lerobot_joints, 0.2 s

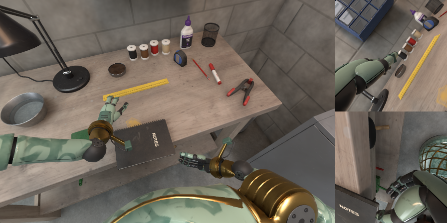R joints 129 135 1 134 -120 -31 139, 262 -136 6, 64 77 -4, -2 -3 -100, 34, tips 13 16 105, 18 63 105, 3 63 105. L joints 107 22 45 120 9 67 -61, 462 50 99, 48 -3 -88, -83 29 -47, 12, tips 58 -73 73, 25 -95 100, 4 -101 106. Torso joints 742. Camera 119 -26 589, 50 -18 -85, -35 -94 0
{"right_j1.pos": 129.0, "right_j2.pos": 134.6, "right_j3.pos": 1.2, "right_j4.pos": 134.3, "right_j5.pos": -120.3, "right_j6.pos": -30.7, "right_j7.pos": 139.3, "right_grip.pos": 42, "right_thumb_x.pos": 12.7, "right_thumb_y.pos": 16.1, "right_thumb_z.pos": 104.6, "right_index_x.pos": 17.7, "right_index_y.pos": 62.8, "right_index_z.pos": 105.0, "right_middle_x.pos": 3.5, "right_middle_y.pos": 62.6, "right_middle_z.pos": 105.2, "left_j1.pos": 107.4, "left_j2.pos": 22.3, "left_j3.pos": 45.1, "left_j4.pos": 120.3, "left_j5.pos": 9.0, "left_j6.pos": 67.1, "left_j7.pos": -61.4, "left_grip.pos": 15, "left_thumb_x.pos": 57.6, "left_thumb_y.pos": -73.4, "left_thumb_z.pos": 72.9, "left_index_x.pos": 24.6, "left_index_y.pos": -95.1, "left_index_z.pos": 100.0, "left_middle_x.pos": 4.4, "left_middle_y.pos": -100.6, "left_middle_z.pos": 105.7, "t1.pos": 742.2}

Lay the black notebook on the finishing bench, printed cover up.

{"right_j1.pos": 132.7, "right_j2.pos": 137.1, "right_j3.pos": -1.1, "right_j4.pos": 134.6, "right_j5.pos": -124.7, "right_j6.pos": -33.6, "right_j7.pos": 142.9, "right_grip.pos": 43, "right_thumb_x.pos": 12.5, "right_thumb_y.pos": 15.8, "right_thumb_z.pos": 104.3, "right_index_x.pos": 17.7, "right_index_y.pos": 62.7, "right_index_z.pos": 105.6, "right_middle_x.pos": 3.5, "right_middle_y.pos": 62.8, "right_middle_z.pos": 105.3, "left_j1.pos": 107.4, "left_j2.pos": 22.3, "left_j3.pos": 45.0, "left_j4.pos": 120.3, "left_j5.pos": 9.0, "left_j6.pos": 67.0, "left_j7.pos": -61.4, "left_grip.pos": 15, "left_thumb_x.pos": 58.2, "left_thumb_y.pos": -74.0, "left_thumb_z.pos": 72.4, "left_index_x.pos": 24.5, "left_index_y.pos": -95.1, "left_index_z.pos": 100.0, "left_middle_x.pos": 4.4, "left_middle_y.pos": -100.8, "left_middle_z.pos": 105.6, "t1.pos": 742.0}
